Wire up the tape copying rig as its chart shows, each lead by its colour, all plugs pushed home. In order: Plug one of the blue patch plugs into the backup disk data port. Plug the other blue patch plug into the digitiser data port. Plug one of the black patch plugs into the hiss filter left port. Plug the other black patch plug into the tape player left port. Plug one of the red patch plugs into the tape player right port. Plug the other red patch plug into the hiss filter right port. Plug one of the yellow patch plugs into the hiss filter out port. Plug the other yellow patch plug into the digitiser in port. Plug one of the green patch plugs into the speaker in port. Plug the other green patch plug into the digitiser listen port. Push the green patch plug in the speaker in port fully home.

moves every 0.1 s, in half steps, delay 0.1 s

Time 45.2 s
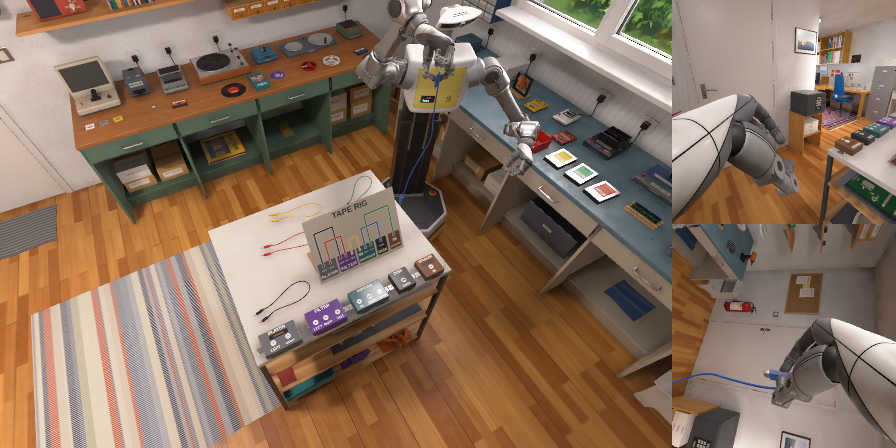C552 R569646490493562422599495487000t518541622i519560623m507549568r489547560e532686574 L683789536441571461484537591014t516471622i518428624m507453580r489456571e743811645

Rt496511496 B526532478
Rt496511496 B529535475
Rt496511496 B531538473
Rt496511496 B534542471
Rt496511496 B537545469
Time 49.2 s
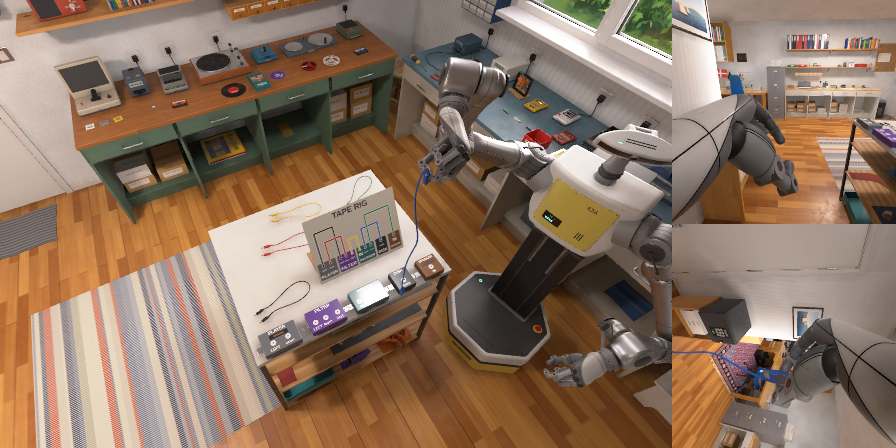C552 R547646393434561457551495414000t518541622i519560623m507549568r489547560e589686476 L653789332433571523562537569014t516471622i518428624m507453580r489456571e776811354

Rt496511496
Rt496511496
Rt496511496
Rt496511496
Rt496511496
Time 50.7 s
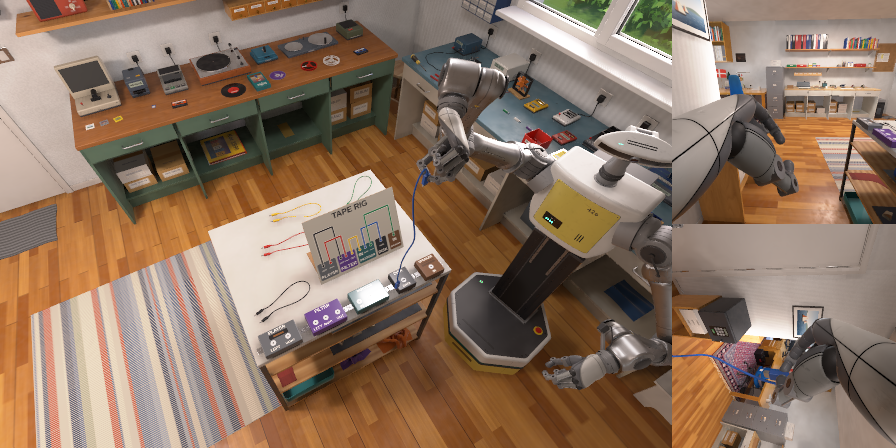C552 R546646393433562458550495414000t518542622i519560624m507549568r489547560e590686475 L653789331433571523562537569014t516471622i518428624m507453580r489456571e776811353

Rt496511496
Rt496511496
Rt496511496
Rt496511496
Rt496511496
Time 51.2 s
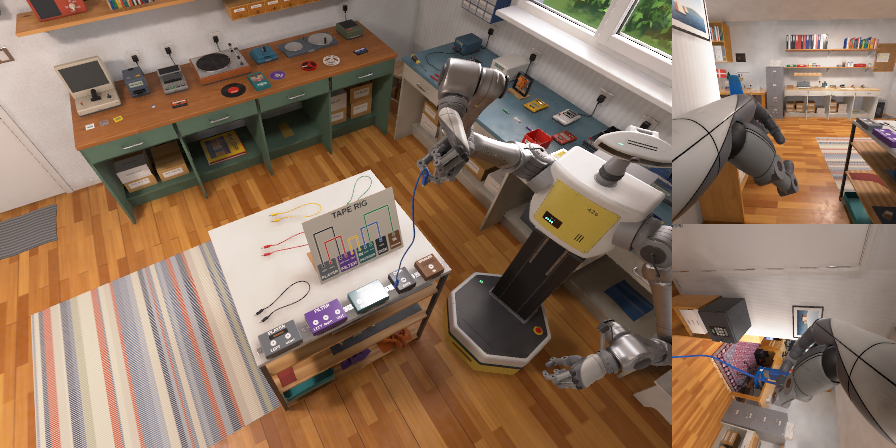C552 R546646393433562458550495414000t518542622i519560624m507549568r489547560e590686475 L653789331433571523562537569014t516471622i518428624m507453580r489456571e776811353

Rt496511496
Rt496511495
Rt496511495
Rt496511496
Rt496511496
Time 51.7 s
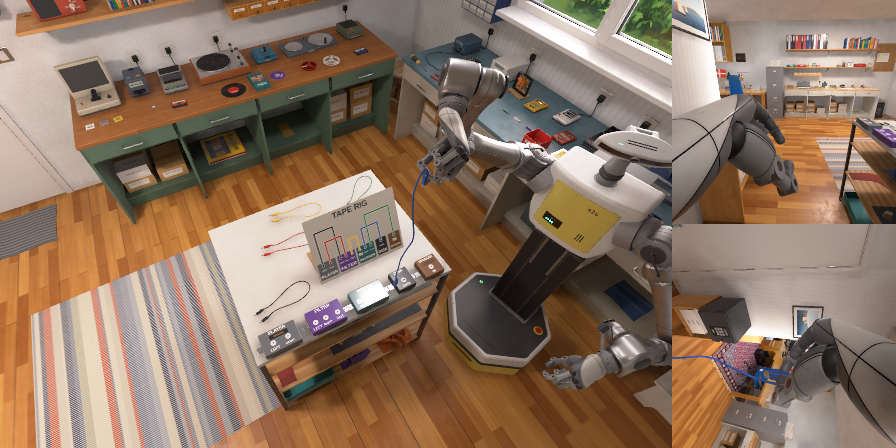C552 R546646393433562458550495414000t518542621i519560623m507549568r489547560e590686475 L653789331433571523562537569014t516471622i518428624m507453580r489456571e776811352

Rt496511496
Rt496511496
Rt496511496
Rt496511495
Rt496511495
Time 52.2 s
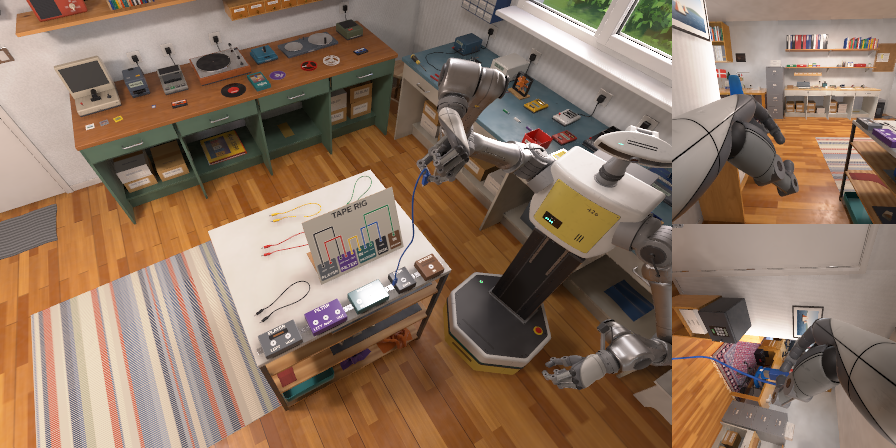C552 R546646393433562458550495414000t518542622i519560624m507549568r489547560e590686475 L653789331433571523562537569014t516471622i518428624m507453580r489456571e776811352

Rt496511496
Rt496511496
Rt496511496
Rt496511496
Rt496511496
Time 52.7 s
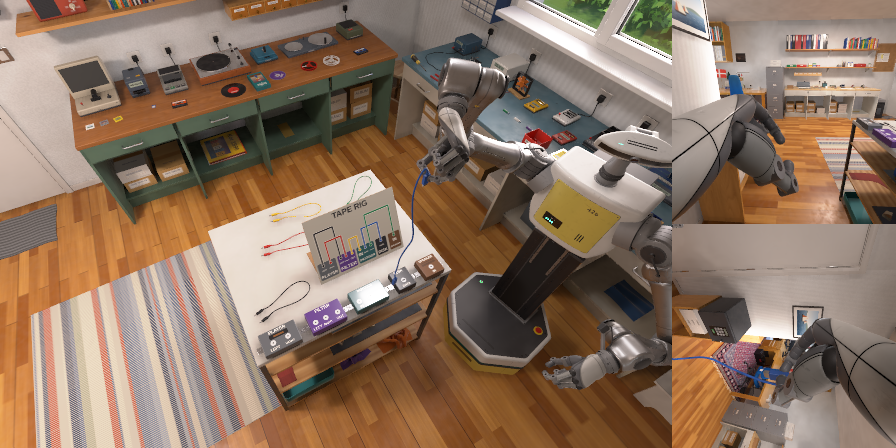C552 R546646393433562458550495414000t518542622i519560624m507549568r489547560e590686475 L653789331433571523562537569014t516471622i518428624m507453580r489456571e776811352

Rt496511495
Rt496511495
Rt496511496
Rt496511496
Rt496511496
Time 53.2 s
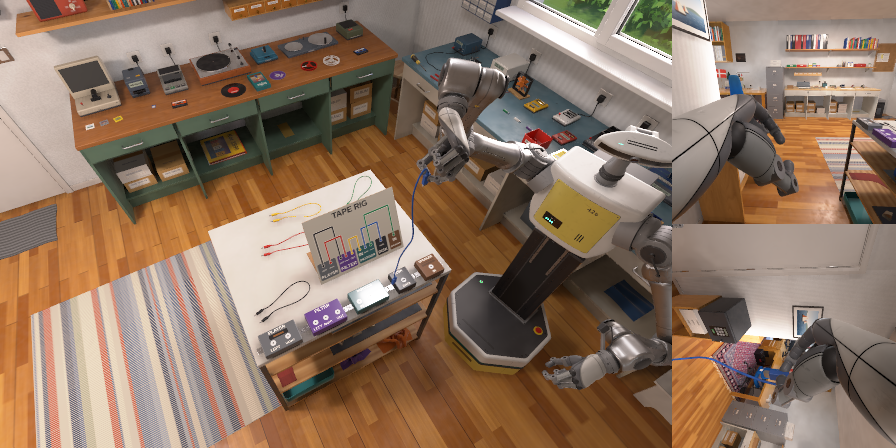C552 R546646393433562458550495414000t518542622i519560623m507549568r489547560e590686475 L653789331433571523562537569014t516471622i518428624m507453580r489456571e776811353

Rt496511496
Rt496511496
R492510510t496511495i502489494
R476528518t496511495
R452554531t496511496
